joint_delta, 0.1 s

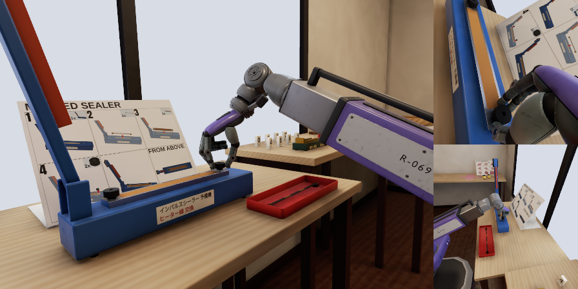R joints -3 116 94 26 -90 -42, 623 123 96, 0 -1 -100, 63 78 -1, 23, tips 16 29 122, 23 66 122, 7 66 122, -9 31 78, -18 32 70. Torso joints 346. Base. Camera 111 574 236, 75 -65 -13, -66 -75 -4

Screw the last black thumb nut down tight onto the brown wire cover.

R463514473367569729482t502520493i499491498m499491497r500499496l501499497 B500500500
